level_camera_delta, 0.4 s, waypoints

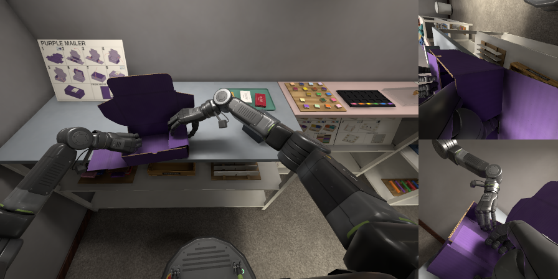R -112 490 430, -41 91 -7, -90 -41 -15, 55, tips 16 13 125, 21 83 125, 4 85 125, -13 81 122, -27 83 110. L -326 542 414, -11 71 70, -96 -27 12, 0, tips 17 -43 123, 16 -56 126, 4 -50 123, -12 -51 120, -27 -50 109. Base. Head -5 47. Camera 1341, 0 77 63, 100 -1 0

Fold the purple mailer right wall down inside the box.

R500504502502499490480t499507500i500496500m500495500r500496500l500496500 L500512497500501500500t502475487i503518493m501503499r500499500l500499499 B500500499
